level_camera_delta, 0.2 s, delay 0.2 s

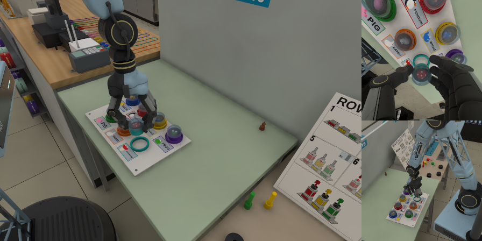R -133 455 519, 7 99 -12, 99 -6 13, 41, tips 0 -33 176, 30 27 177, 0 31 178, -30 29 178. Base. Camera 548, 2 65 76, 100 -2 0

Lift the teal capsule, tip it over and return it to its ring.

R503499492500500500485t500505499i500501500m500493498r500497499 B500500500
